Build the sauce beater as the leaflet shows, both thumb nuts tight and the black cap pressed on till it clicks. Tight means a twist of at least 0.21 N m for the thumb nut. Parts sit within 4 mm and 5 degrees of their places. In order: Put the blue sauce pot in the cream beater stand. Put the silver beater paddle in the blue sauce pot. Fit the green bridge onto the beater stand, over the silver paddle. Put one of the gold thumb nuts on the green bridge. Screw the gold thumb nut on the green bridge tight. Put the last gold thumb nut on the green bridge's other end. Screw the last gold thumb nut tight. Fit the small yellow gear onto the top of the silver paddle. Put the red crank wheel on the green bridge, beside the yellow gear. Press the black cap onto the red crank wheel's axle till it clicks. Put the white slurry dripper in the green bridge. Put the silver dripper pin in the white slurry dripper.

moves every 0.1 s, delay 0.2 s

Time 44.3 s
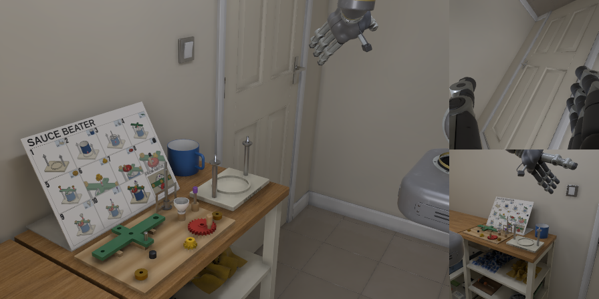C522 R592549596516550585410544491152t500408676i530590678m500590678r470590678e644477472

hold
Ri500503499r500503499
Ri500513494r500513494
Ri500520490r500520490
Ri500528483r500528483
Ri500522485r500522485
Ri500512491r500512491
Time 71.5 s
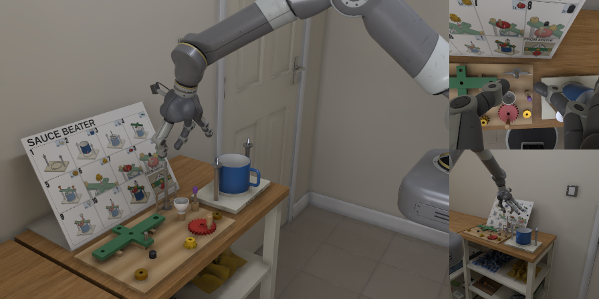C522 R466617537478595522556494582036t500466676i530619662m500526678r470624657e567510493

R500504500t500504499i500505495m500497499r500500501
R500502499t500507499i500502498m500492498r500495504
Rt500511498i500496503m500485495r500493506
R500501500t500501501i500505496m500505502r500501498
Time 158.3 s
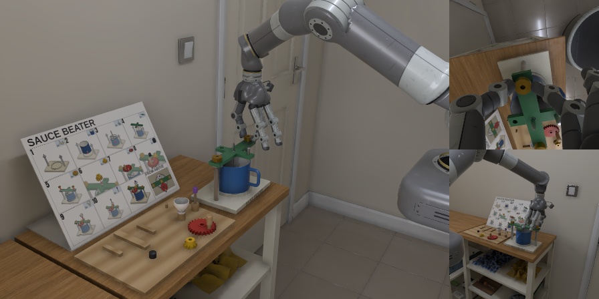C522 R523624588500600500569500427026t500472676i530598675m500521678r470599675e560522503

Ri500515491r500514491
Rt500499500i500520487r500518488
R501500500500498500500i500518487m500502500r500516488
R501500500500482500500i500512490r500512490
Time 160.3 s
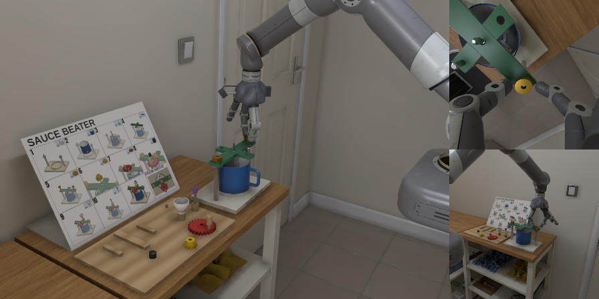C522 R522624589500600500465500594037t500469676i530625657m500529678r470624657e580510522

R500500500500448500500t500503500m500497500
R500500499500448499500t500506500m500495500
R500500499500449499500m500495500
R500500499500456500500t500506500m500495500
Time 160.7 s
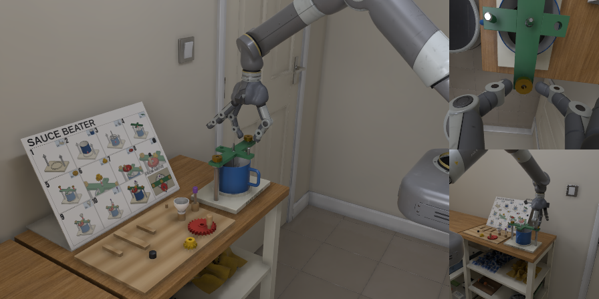C522 R522624589500600500404500528034t500470676i530625657m500528678r470624657e586509528

R500500500500464500500t500506500m500495500
R500500500500475500500t500501500m500494500
R499500500500485500500t500504498m500493497
R500500500500498500500t500509496i500496503m500487495r500496503
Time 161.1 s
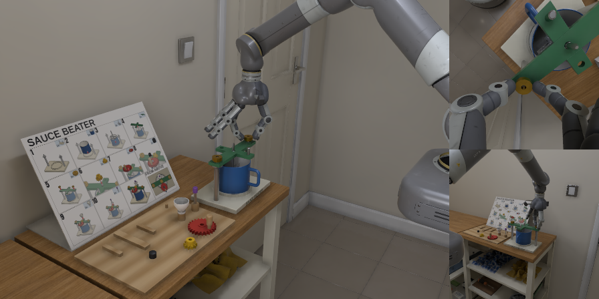C522 R522624589500600501406500466026t500475677i530625657m500523679r470624657e589509532

R500501500499511500500t500515494i500492507m500481492r500492507
R500500500499528500500t500513496i500492506m500483494r500492506
R500500501500544500500t500513496i500492506m500482493r500492506
R500499501501551500500i500492506r500492506
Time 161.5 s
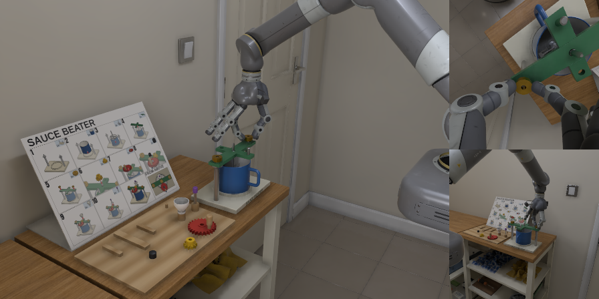C522 R522624589500600500404500471023t500476676i530620661m500522678r470620661e588509531

R500499501500552500500i500492505r500492505
R500500501500552500500i500492505r500492505
R501500501500552500500i500492505r500492505
R501499501500552500500i500492505r500492505
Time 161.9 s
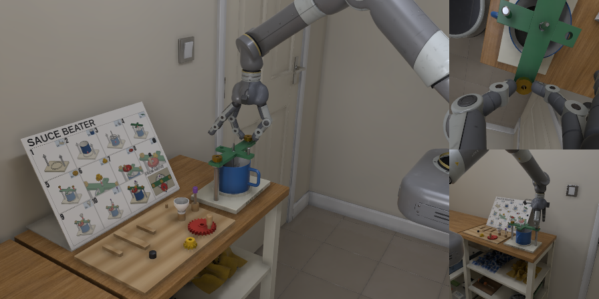C522 R522624589500600500407500538023t500476676i530611668m500522678r470611668e585509527

R501500501500553500500i500492504r500492504
R501500501501553500500
R502499501501552500500e486503485
R502500500500552500500i500496502r500496502
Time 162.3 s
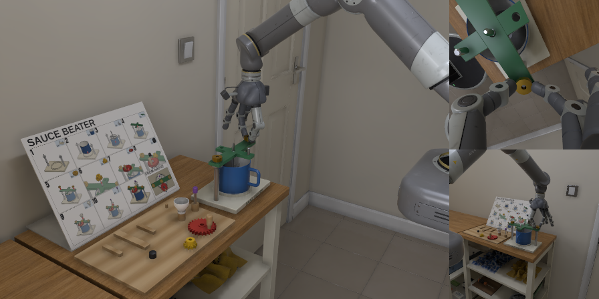C522 R522624589500600500474500597023t500476676i530600674m500521678r470600674e579510521

R502500500500552500500
R502499500500552500500
R502500500500552500500
R502500500500552500500
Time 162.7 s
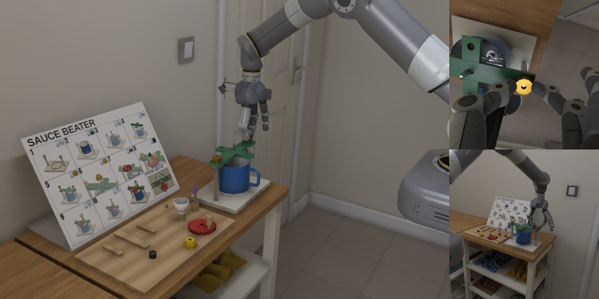C522 R522624589500600500552500585023t500476676i530596676m500521678r470595676e573512515

R502500499500552500500
R502500499500552500500
R502500499500552500500
R501500499500552499500
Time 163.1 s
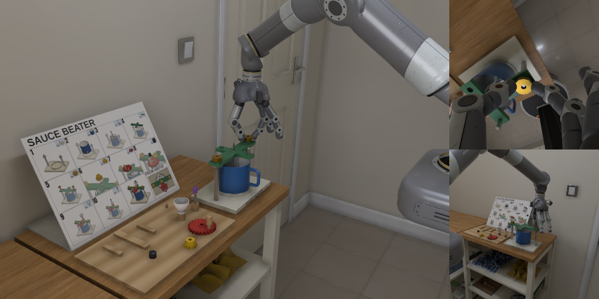C522 R523624589499600500598501521023t500475676i530595676m500521678r470595677e567515509

R501500499500552499500
R501500499500542500500
R501499499500529500500t500511496m500485495
R501500499500516500500t500505498m500494498
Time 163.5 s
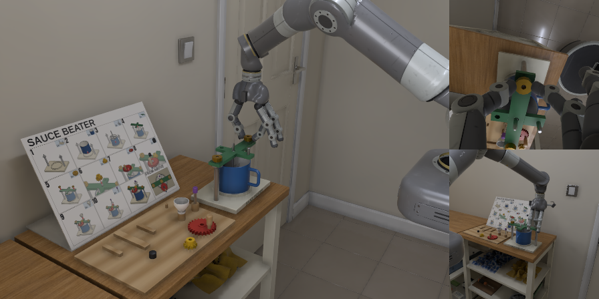C522 R523624589500600500584500445023t500475676i530595676m500521678r470595677e562520504

R501500499500506500500t500499500m500501500
Rt500498500m500502500
Rt500497500m500503500
R501500500500500500500t500497500m500504500
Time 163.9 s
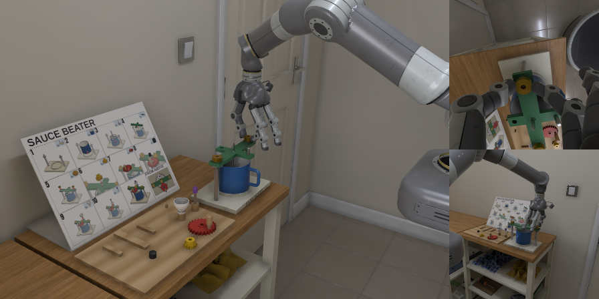C522 R523624589500600500570501429025t500473676i530595676m500522678r470595677e560522503

Rt500495500i500512493m500505500r500512493
Ri500517491m500505500r500517491
Rt500498499i500517490m500503500r500523485
R500500500500493500500i500516489r500517488
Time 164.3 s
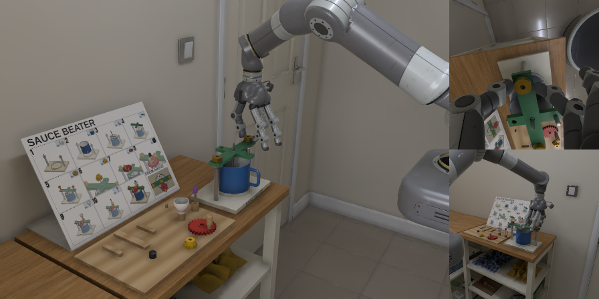C522 R523624589500600500570501429032t500470676i530597675m500526678r470597676e560521503

R500500500500473500500i500513490r500513490
R500500500500456500500i500510492
R501499501500449499500i500506495r500504497
R500499501500448499500r500501499
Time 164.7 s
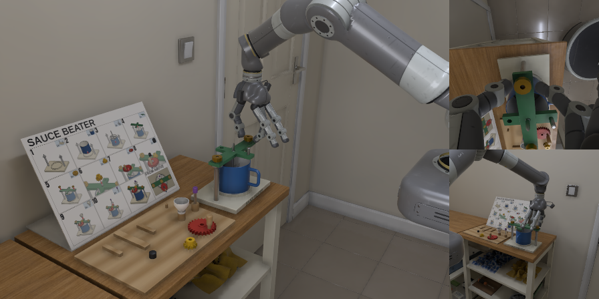C522 R523624589500600500587500451037t500468676i530620661m500529678r470622659e563519505

R499500500500448500500
R500500500500448500500i500501499
R501499501500448500500r500503497
R500500501499449500500
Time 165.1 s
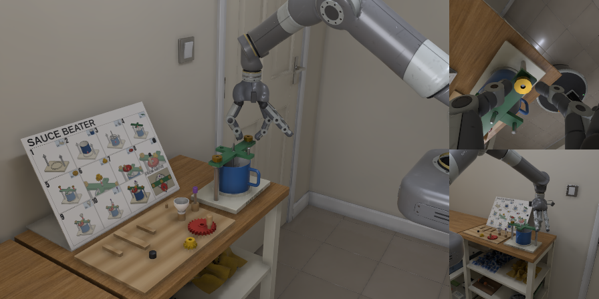C522 R523624589500600501596500530037t500468675i530624658m500529678r470622659e569514511

R499500500499448500500
R499500500500448500500
R500499500500449500500
R500499500500449500500
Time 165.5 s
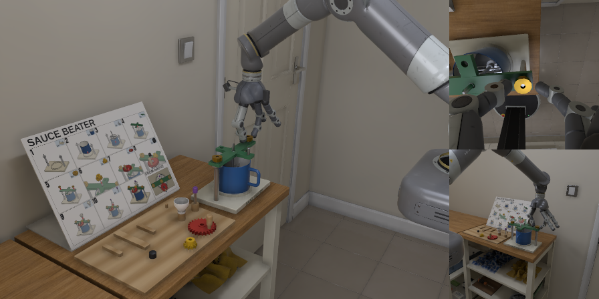C522 R523624589500600500544500590037t500468675i530624657m500529678r470622659e575511517

R499500500500448500500
R499500500500448500500
R499500500500449500500
R500500500500449500500
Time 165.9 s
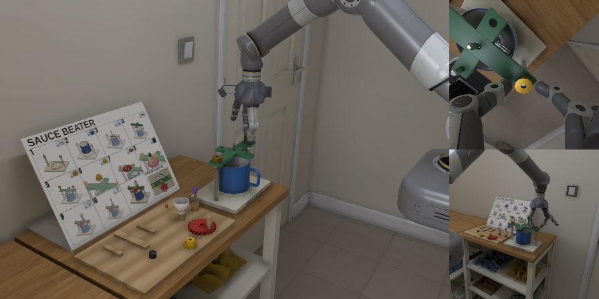C522 R522624589500600501466499594037t500468675i530624657m500529678r470622659e580510522

R500500499499448500500
R500500499499448500500t500504500m500495500r500502498
R500500499500449500500
R500500499500451500500
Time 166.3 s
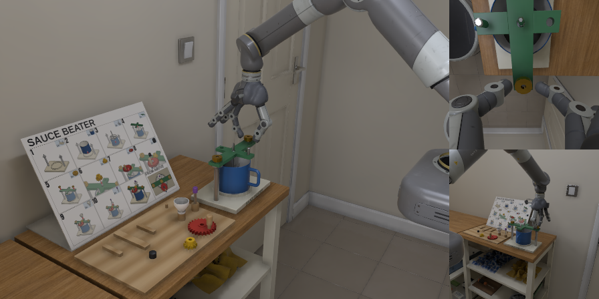C522 R522624589500600500413500549037t500468675i530624657m500529678r470622659e584509526

R500500499500459500500t500504500m500495500
R500500500500469500500t500504500m500495500
R500500500500479500500t500499500m500499500
R500500500500490500500t500503499i500499501m500494498
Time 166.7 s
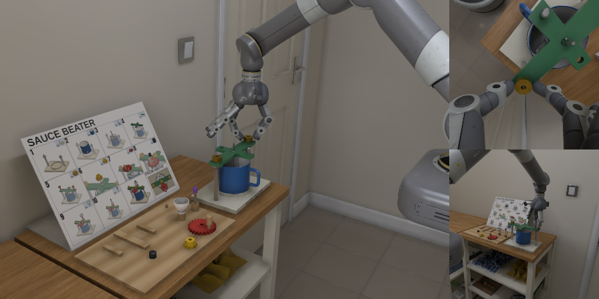C522 R522624589500600500404500472028t500473676i530624657m500523678r470621660e589509532

R500500500500503500500t500508497i500493506m500488495r500499501
R500500500500517500500t500512496m500482493r500495504
R500499501500535500500i500492506r500492506
R500499501500549500500t500512497i500492506m500483494r500491507
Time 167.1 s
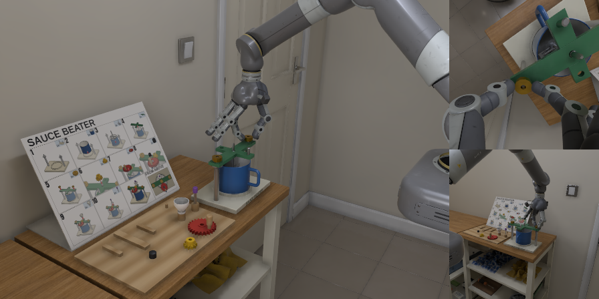C522 R522624589500600500406500465025t500474675i530621660m500521677r470620661e589509531

R501499501500553500500t500511497i500492506r500492506
R501499501500553500500i500492505r500492505
R501500501500553500500i500492505m500482493r500496502
R501500501500553500500i500492505r500498501
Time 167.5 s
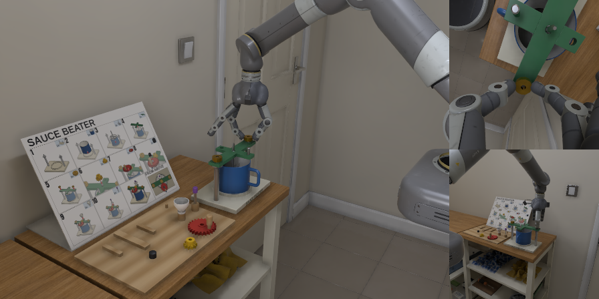C522 R522624589500600500407500537024t500475675i530612667m500521678r470611668e584509527

R501499501500553500500i500492505r500495503
R501499500500553500500i500492505r500493504
R502499500500552500500
R502500500500552500500
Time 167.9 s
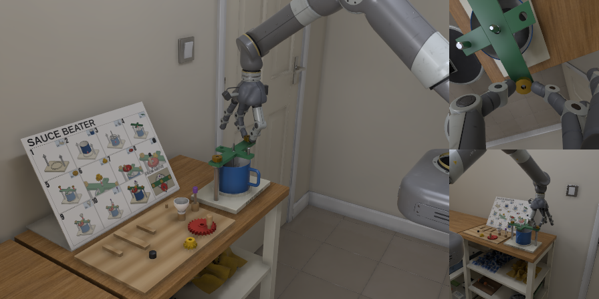C522 R522624589500600500464500593023t500475675i530602673m500521678r470605672e580510522

R502500500500553500500i500499500r500497501
R502500499500553500500e484505484
R502500499500553500500i500499500r500497501
R501499499500553499500i500498501r500496501
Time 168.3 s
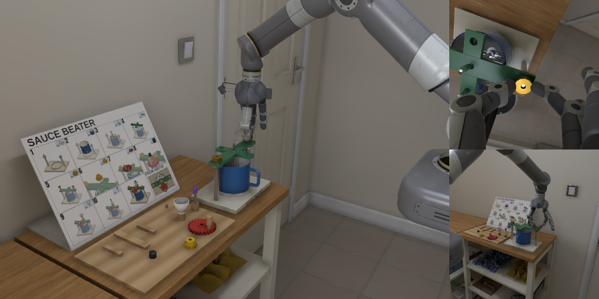C522 R523624589499600500544501590023t500475675i530598675m500521677r470599675e574512516

R501500499500552499500
R501500499501552500500
R501499499501553500500
R501500499500553500500
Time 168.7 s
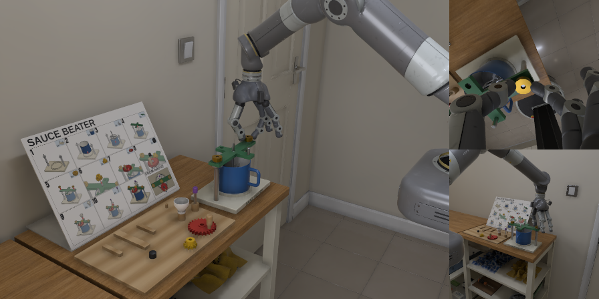C522 R523624589500600500596500529023t500474675i530596676m500521677r470595676e568515510

R501500499499553500500
R500499499500549499500
R500500499500537499500
R500500499500523500500t500507497i500499500m500489496
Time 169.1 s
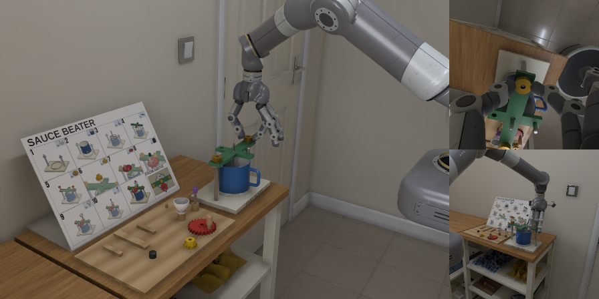C522 R523624589499600500591501458023t500474675i530596676m500520677r470594676e563519505

R500500499500512500500t500502499i500499500m500497499
Rt500499500i500501500m500501500
Rt500498500i500501500m500502500
Rt500497500m500503500
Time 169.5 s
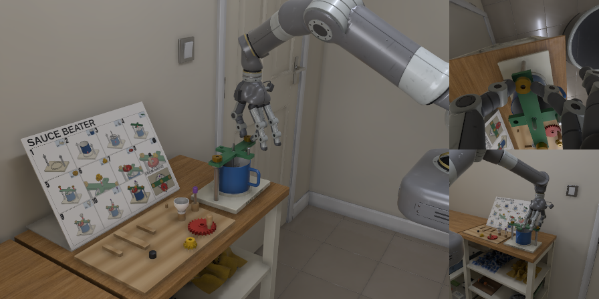C522 R523624589500600501566500425025t500473675i530595676m500521678r470594676e560522502

R501500500500500500500t500496500m500504500
Rt500496500i500502499m500504500r500502499
Rt500498500i500508496m500504500r500509496
R500500500500486500500t500500501i500516491m500503500r500516492
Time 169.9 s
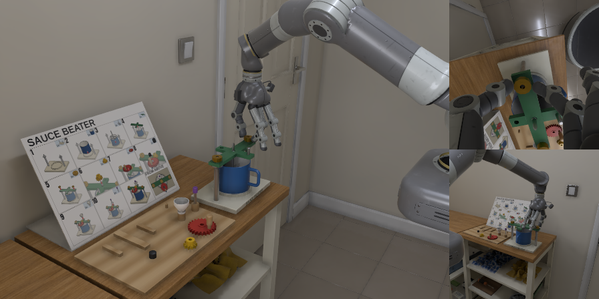C522 R523624588500600501566500425032t500470676i530596676m500525678r470594676e560522502

R500500500500464500500t500501500i500516490r500521487
R501499501500451500500i500514491m500502500r500519488
R501499501500447500500i500512491r500513490
R500499501500447500500i500511491r500508494
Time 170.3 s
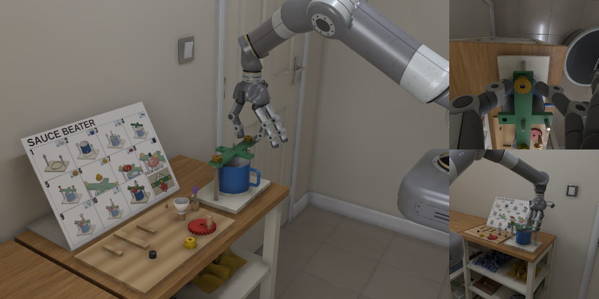C522 R523624588500600500593500463036t500469676i530613666m500528678r470616664e563518505

R500500501500447500500r500504496
R500500501500448500500r500503498
R500499501500448500500
R500499500500448500500i500501499r500501499
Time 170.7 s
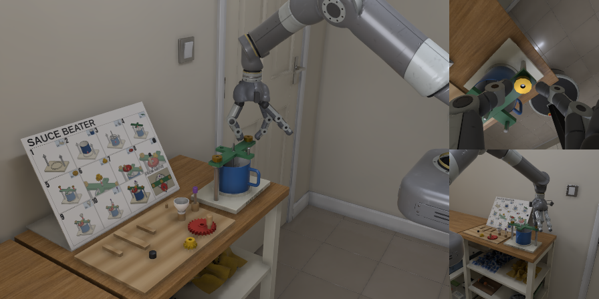C522 R523624589500600500594500534037t500469676i530623658m500529678r470623658e568515510

R499500500500448500500
R500500500500448500500
R500500501500448500500
R500500500500448500500
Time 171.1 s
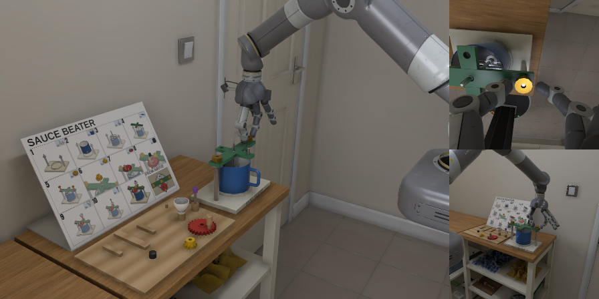C522 R523624589500600501530500595037t500469676i530625657m500529678r470624657e576511517

R499500500500447500500
R499499500500447499500
R500499500500448499500
R500500499500448500500
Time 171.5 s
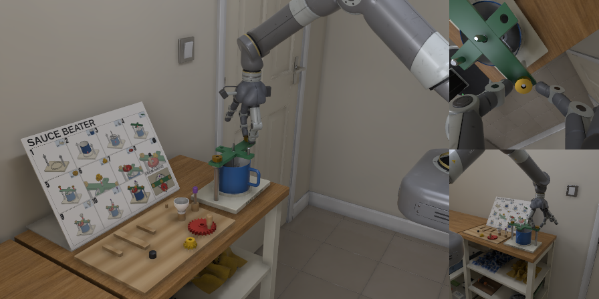C522 R522624589500600501450500587037t500469676i530625657m500529678r470624657e581509523

R500500499500448500500
R500500500499448500500t500505500m500496500
R500500500499448500500
R500500500500454500500m500496500
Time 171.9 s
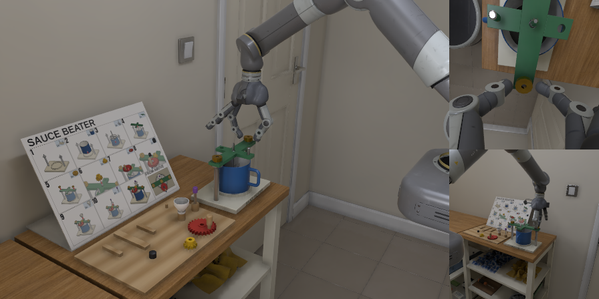C522 R522624589500600500403500523036t500470676i530625657m500529678r470624657e586509528

R500500499500462500500t500505500m500496500
R500500499500473500500t500505500m500496500
R500500500500483500500t500499500m500496500
R500500500500495500500t500501500m500499500
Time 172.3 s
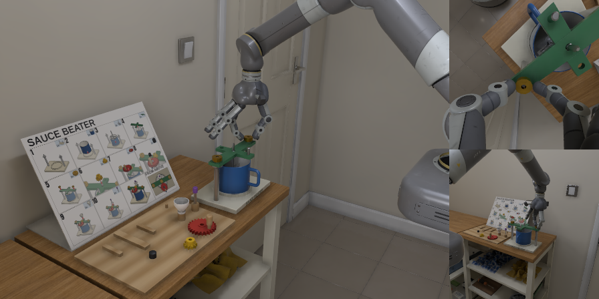C522 R522624589500600500407500464026t500475676i530625657m500524678r470624657e589509532

R499500500500508500500t500506498i500497503m500492497r500497503
R499500500500525500500t500511497i500493506m500486495r500493506
R500501500500541500500i500493506r500493506
R500500500500550500500t500511496i500492506m500487495r500492506
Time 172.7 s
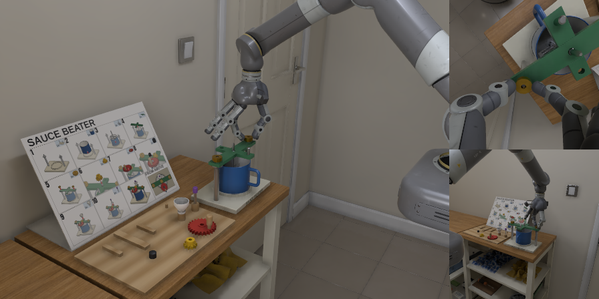C522 R522624589500600500403500476023t500475676i530622659m500522677r470622659e589509531

R500500501500552500500t500511496i500492506m500485495r500492506
R500501501500552500500t500512495i500492506m500484494r500492506
R500500501500552500500i500492505r500492505
R501500501500552500500t500511496i500492505r500492505
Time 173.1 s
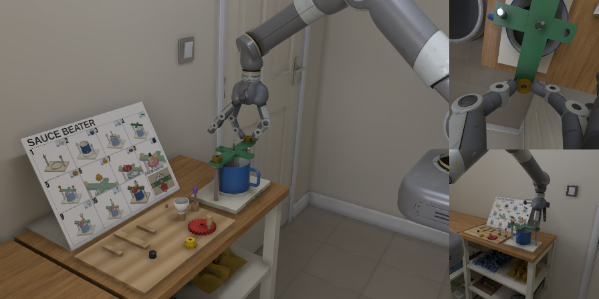C522 R522624589500600500415500552022t500477675i530613667m500521677r470612667e584509526

R501500501500552500500i500492505r500492505
R501500501500552500500i500492505r500492505
R501500501500552500500r500492504
R501500500501552500500
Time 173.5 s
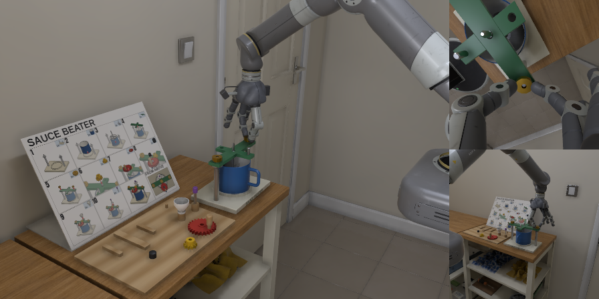C522 R522624589500600500479500598021t500477675i530603673m500521677r470603673e579510521

R502500500501552500500
R502501500500552500500r500497501
R501501500500552500500
R501501500500552500500
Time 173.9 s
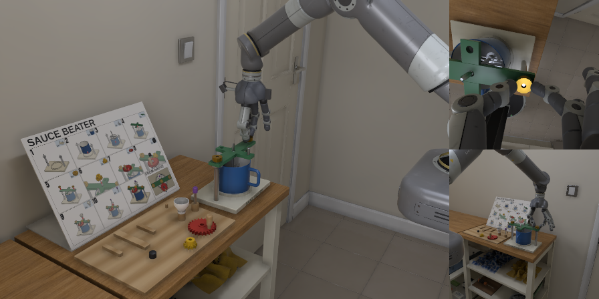C522 R523624589500600500557500582021t500477675i530600675m500521677r470597675e574512516

R502501499500552500500
R502501499500552500500
R501501499500552500500
R501501499500552500500m500487495
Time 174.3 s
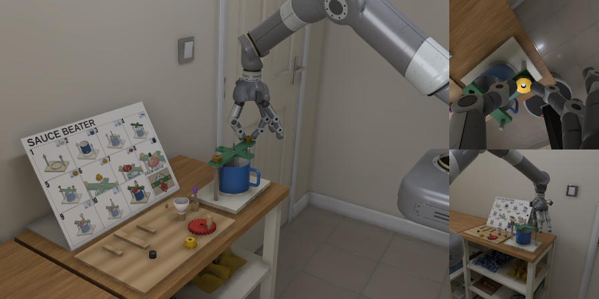C522 R523623589499600500597500525021t500476675i530600675m500520677r470595676e570514512

R501501499500552499500t500507498i500501499m500493498r500502499
R501501499499544499500t500504499i500504497m500498500r500507497
R501501499499531500500i500506496r500510495
R501501499500519500500t500502499i500502499m500499499r500503499e492507493
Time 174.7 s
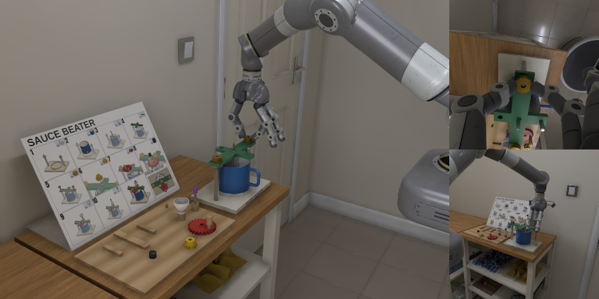C522 R523623589500600500586500448021t500476675i530600674m500520677r470596676e564518506

R501502499500508500500t500500499i500497502r500494502
R501502499500502500500t500499500m500501500
Rt500497500m500503500r500495502
Rt500496500m500504500
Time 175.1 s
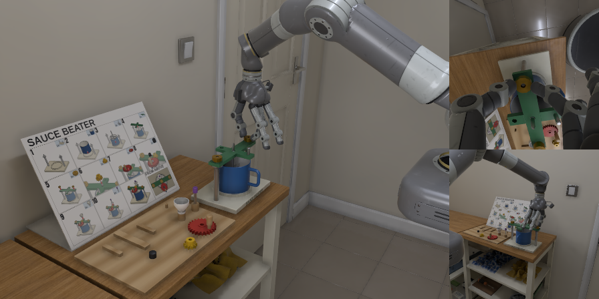C522 R523623589499600500570501428023t500475675i530601674m500521677r470596675e560521503

Rt500495500i500508496m500505500r500509496
Rt500495500i500516490m500505501r500519490
R500500500500498499500i500518487m500504501r500520488
R500500500500492500500t500499500i500513490m500503501r500517488
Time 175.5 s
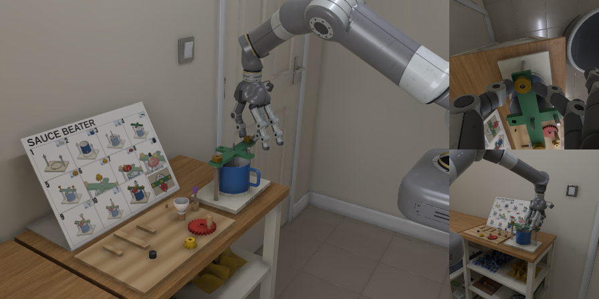C522 R523624588500600500570501429031t500471675i530605672m500525677r470600674e561521503

R500501500500483500500i500510492r500512491
R500500500500469500500i500507495r500508494
R500500500500456500500r500504496
R500499500500451500500
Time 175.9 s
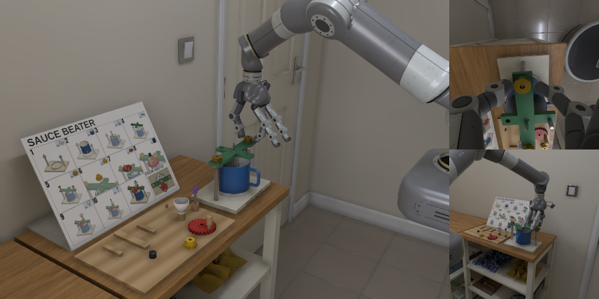C522 R523624588500600500587500451037t500469676i530623659m500528678r470623659e562519505

R500499500500450500500i500501499r500501499
R500499501500450500500r500503497
R500500501500450500500r500503497
R500500501500450500500i500502498r500505496
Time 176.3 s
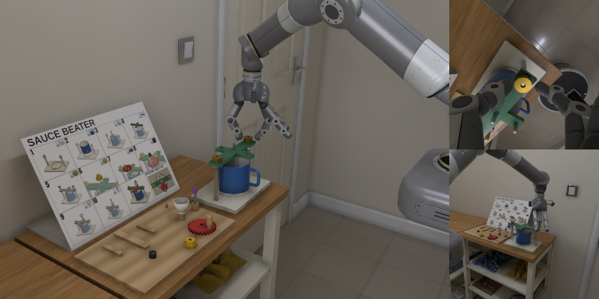C522 R523624589500600500599500517037t500469676i530623658m500528678r470620661e567515509

R500500500500450500500
R500500500500450500500r500505496
R500500500500450500500r500504496
R499500500500451500500r500502498
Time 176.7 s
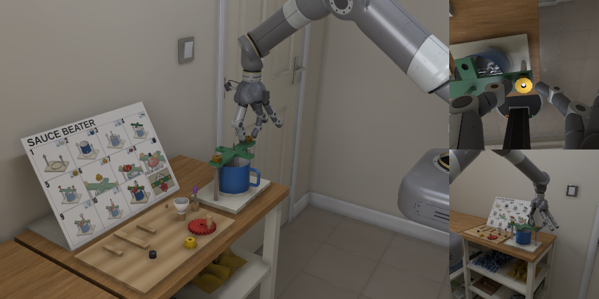C522 R523624589500600501550500587037t500469676i530623659m500528678r470623659e574511516

R499499500500451500500
R500500500500450500500
R500500500500450499500
R500500500500450499500
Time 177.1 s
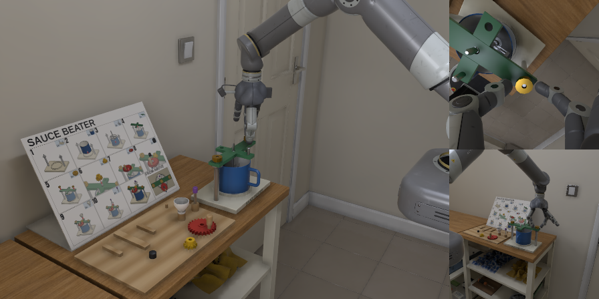C522 R522624589500600501474499597037t500469676i530623659m500528678r470625657e579509521

R499500500499450500500
R500500499499450500500
R500500500500450500500t500503500i500502498m500496500
R499499499500450500500t500504500
